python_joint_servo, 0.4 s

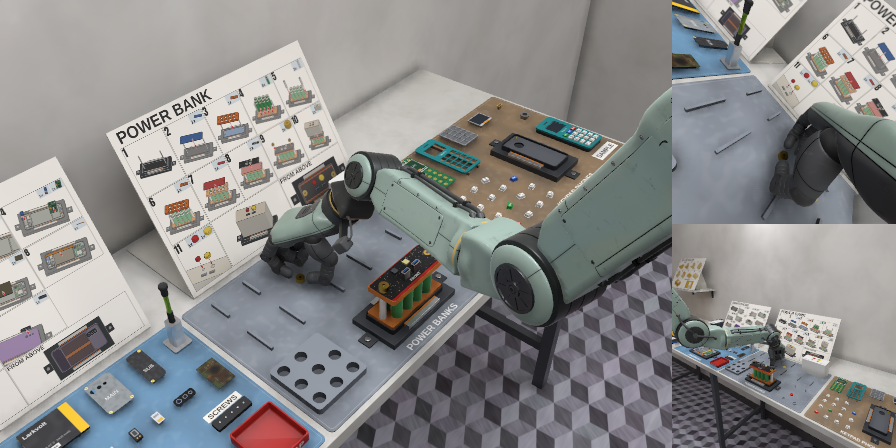R joints 6 21 63 25 -55 -45, 688 23 825, 0 0 -100, 87 49 0, 12, tips 22 34 128, 23 78 131, 8 53 90, -13 48 80. Torso joints 780. Base. Camera -53 497 1665, 62 -46 -64, -62 -79 -3
arm.servo_j([0.107, 0.361, 1.106, 0.442, -0.968, -0.782])
arm.gripper.move(0.012)
arm.move_thumb(0.022, 0.034, 0.128)
arm.move_index(0.023, 0.078, 0.131)
arm.move_middle(0.008, 0.053, 0.090)
arm.move_ring(-0.013, 0.048, 0.080)
torso.move(0.780)
base.move(0.000, 0.000, 0.000)

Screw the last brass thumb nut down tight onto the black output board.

arm.servo_j([0.107, 0.365, 1.081, 0.449, -0.946, -0.795])
arm.gripper.move(0.011)
arm.move_thumb(0.022, 0.035, 0.128)
arm.move_index(0.023, 0.076, 0.130)
